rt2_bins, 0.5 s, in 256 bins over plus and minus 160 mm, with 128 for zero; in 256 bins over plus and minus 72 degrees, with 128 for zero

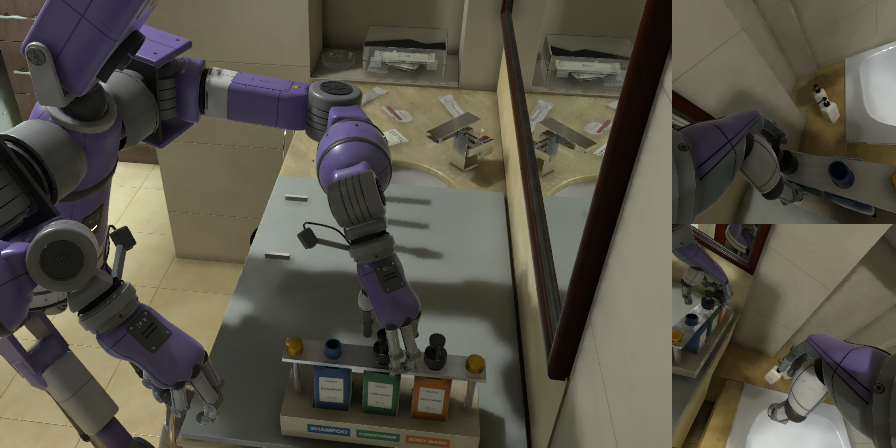R 441 -280 276, -1 1 -100, 100 0 -1, 50, tips 15 14 124, 24 79 125, 6 79 125, -10 40 66. L 593 -22 180, 0 -1 -100, -83 56 0, 67, tips 15 -6 125, 24 -87 126, 6 -87 125, -10 -41 65. Base. Camera 826 -669 921, -34 72 -60, 90 43 0

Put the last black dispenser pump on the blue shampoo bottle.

0 128 128 128 128 128 128 122 128 128 128 128 128 128 128 128 128 128 128 128 128 128 149 128 128 128 78 128 128 128 128 128 128 128 128 128 128 128 128 128 128 128
